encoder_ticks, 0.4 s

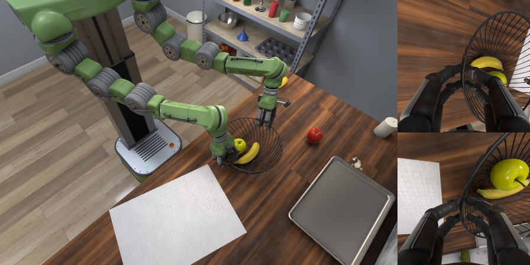R joints -20 57 19 30 144 109 84, 734 33 98, 28 8 -96, 15 98 12, 0, tips 19 -7 147, 18 9 147, -18 12 146, -18 -8 147. L joints 17 47 34 24 61 -113 121, 734 289 97, 30 -33 -89, 7 -93 37, 0, tips 18 6 147, 18 -8 148, -18 -9 147, -18 9 147. Torso joints 657. Camera 956 -330 922, -41 38 -83, 69 72 -1
1822,2698,2267,2394,3683,3287,3005,0,19,-7,147,18,9,147,-18,12,146,-18,-8,147,2239,2587,2431,2326,2745,758,3429,0,18,6,147,18,-8,148,-18,-9,147,-18,9,147,657

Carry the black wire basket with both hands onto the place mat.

1821,2700,2271,2393,3680,3294,3002,0,19,-7,146,18,8,146,-18,6,146,-18,-5,147,2240,2586,2439,2323,2749,751,3435,0,18,1,145,18,1,145,-18,-4,145,-18,4,145,657
